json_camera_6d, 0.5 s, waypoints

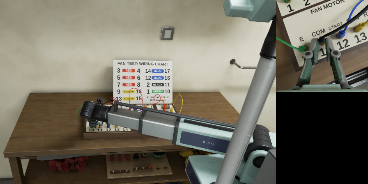R -211 168 1301, 5 37 93, 98 17 -12, 14. Base. Camera 884, 9 -87 -49
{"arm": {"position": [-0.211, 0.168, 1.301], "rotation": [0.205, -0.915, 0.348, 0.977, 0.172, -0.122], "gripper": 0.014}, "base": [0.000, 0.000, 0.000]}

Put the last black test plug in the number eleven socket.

{"arm": {"position": [-0.211, 0.174, 1.304], "rotation": [0.204, -0.912, 0.356, 0.978, 0.170, -0.124], "gripper": 0.000}, "base": [0.000, 0.000, 0.000]}
